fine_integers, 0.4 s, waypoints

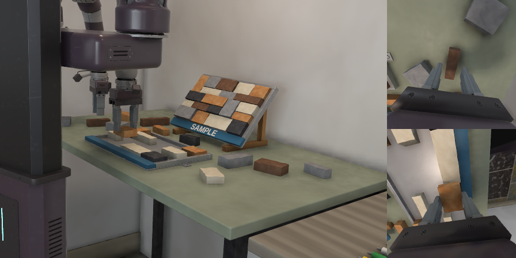R 287 72 79, 0 0 -100, -96 28 0, 48. L 475 390 60, -1 0 -100, 48 88 -1, 45. Base. Camera -817 -956 413, 80 55 -22, 58 -82 5
28746,7243,7854,18749,-25129,18,4819,47489,38971,5964,-7774,-30362,103,4538,0,0,0

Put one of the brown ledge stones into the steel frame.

28894,8912,6513,18793,-25156,-53,3528,47564,39216,5626,-7779,-30389,15,4538,4,-3,-2
